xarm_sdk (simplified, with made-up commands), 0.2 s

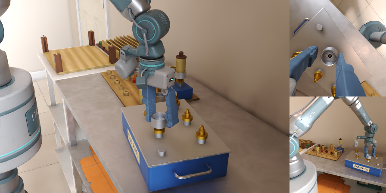R 554 -271 144, 1 1 -100, -71 71 -1, 56. Base. Camera 456 -1042 572, 9 90 -43, 99 -10 -1
arm.set_servo_cartesian([554.1, -270.5, 143.8, -179.7, 0.8, -135.0])
arm.set_gripper_position(526)
base.move(0.0, 0.0, 0.0)

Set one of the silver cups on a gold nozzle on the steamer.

arm.set_servo_cartesian([552.4, -269.3, 148.3, -179.6, 0.8, -135.0])
base.move(0.1, 0.1, 0.0)
